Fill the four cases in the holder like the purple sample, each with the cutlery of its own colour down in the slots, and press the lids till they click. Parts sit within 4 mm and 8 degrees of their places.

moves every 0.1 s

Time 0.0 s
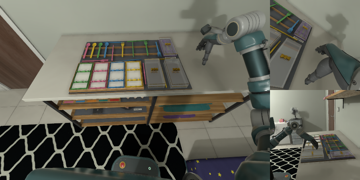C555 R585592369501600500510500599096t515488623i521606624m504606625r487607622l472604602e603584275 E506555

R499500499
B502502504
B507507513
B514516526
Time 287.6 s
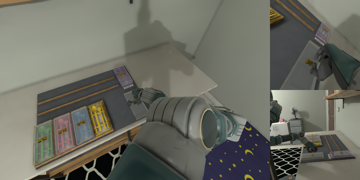C555 R500664343500600500455500590004t517533607i519561608m507543574r490540566l479539559e584605283 E444555

R500508499t500494501i499506500
R501514499t500492501i499508500
R501518499
R501517499t499497499i499503500
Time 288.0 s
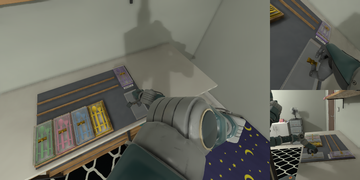C555 R501668343500600500455500590014t517526608i518568608m507543574r490540566l479539559e584607281 E444555

R500513500t500499499
R499508500
hold
hold
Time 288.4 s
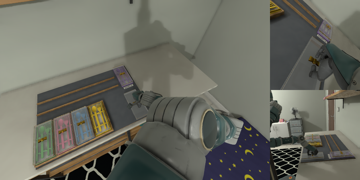C555 R501672344500600500455499590015t517526607i517568607m507543574r490540566l479539559e583608281 E444555

hold
Rt500505500i500496501
hold
Ri500495501
Rt500501500i500495500
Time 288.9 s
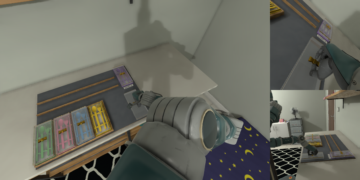C555 R501671344500600501455499590010t517529607i517565608m507543574r490540566l479539559e583608281 E444555

Rt500497500i501495500
Ri501495500
Ri501495500
Ri500495500
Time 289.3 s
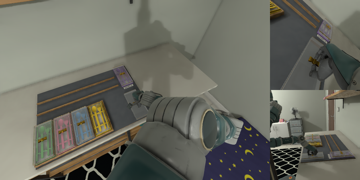C555 R501671344500600501456499590009t517527607i519559608m507543574r490540566l479539559e583608281 E444555

Ri500495500
Rt500501500i499500500
Rt500503499i500499499m500500499r500500499l500500499
Rt500504498i500498498m500500497r500500497l501500497
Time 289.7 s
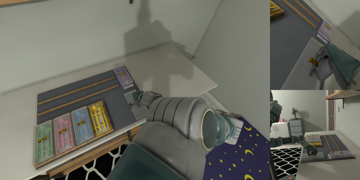C555 R501672343500600500455500590007t517528606i519557607m507544574r490540565l478539559e583608281 E444555

R500501498
R500499499t501503499i501497499m500500497r500500497l501501497
R500495499m500500497r500500497e504493505
R499490500m500500497l500500498e505491507
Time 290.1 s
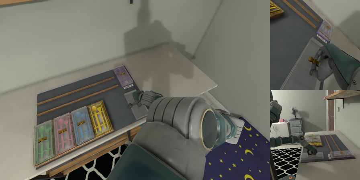C555 R501670343500600500455500590005t518530606i519558608m507544569r490540561l479540555e583608281 E444555

R499485500i500496498m500500497r500500497l500500498e506491507
R499482499e506491506
R499484499t499501499m500500497r500501498l500501498e506492505
Re504494504
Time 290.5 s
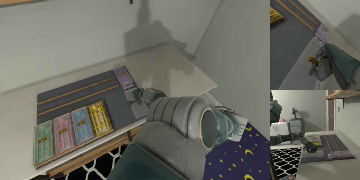C555 R501664343500600500455500590005t518530606i518557608m507544566r490541559l479540553e585605283 E444555

hold
Rm500501499r499501499l500501499
hold
R496499498
R490496496
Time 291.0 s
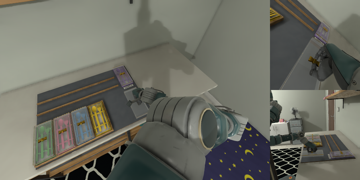C555 R501664343500600500455500590006t518530606i518557608m507544564r490542558l478541552e585605283 E444555

R481494492
R472494487
R463495483501499500500
R456496480
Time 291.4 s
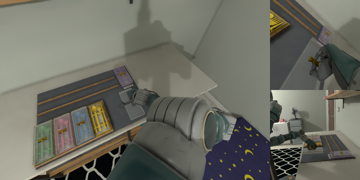C555 R490661339500600501455499589006t518530606i518557608m507545564r490542558l478541552e579611284 E444555

R451497479
R449497478500499501500
R450498478e458527507
R451499477500499500500
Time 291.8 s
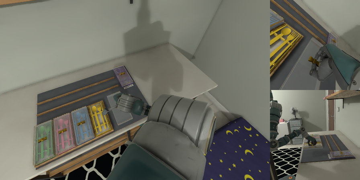C555 R471659330499600501454498589006t518530606i518557608m507545564r490542558l478541552e563624286 E444555

R451499477501499500500
R451500477
R455501479500498501500
R461502482
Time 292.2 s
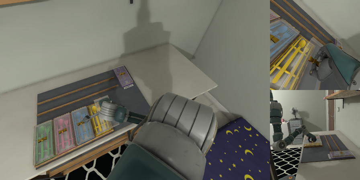C555 R452659322499600502453498588006t518530606i518557608m507545564r490542558l478541552e544633285 E444555

R470504486
R478505489
R487505493501500500500
hold
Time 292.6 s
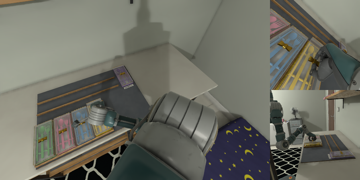C555 R442661318499600502453498588006t518530606i518557608m507545564r490542558l478541552e534636283 E444555

hold
hold
R500501498
R500504498499500500500
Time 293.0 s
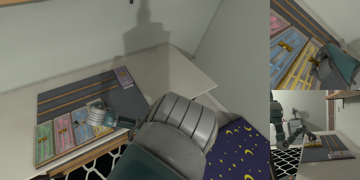C555 R442661317499600503453497588006t518530606i518557608m507545564r490542558l478541552e534636283 E444555

R500510498498501500500
R501513499498501499500
R501512499
R501508499
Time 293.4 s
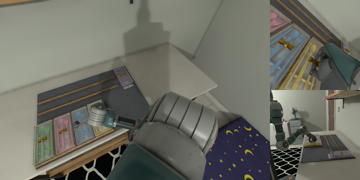C555 R442665317500600500453500589006t518530606i518557608m507545564r490542558l478541552e534636282 E444555

R500506499e502499503
R500505499e501499503
R500505499e501500502
R501505499e501500501
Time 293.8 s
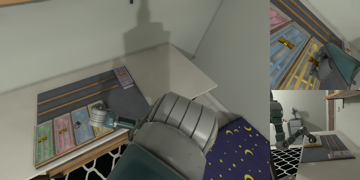C555 R442667317500600500454500589006t518530606i518557607m507545564r490542558l478541552e535636283 E444555

R500504498
hold
hold
R500506499
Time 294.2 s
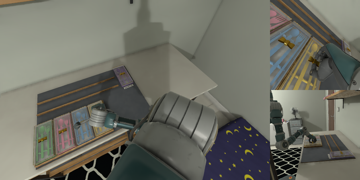C555 R442667317500600501454499589006t518530606i519557607m507545564r490542558l478541552e535636283 E444555

R500509499
R501512498
R501514498
R501516499
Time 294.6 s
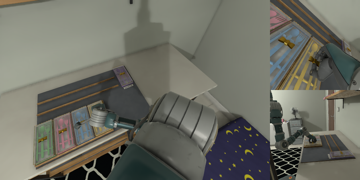C555 R441668318498600501454498589006t517530605i519558606m507545564r490542558l478541552e534636283 E444555

R500516499
hold
hold
R501512498
R501508498
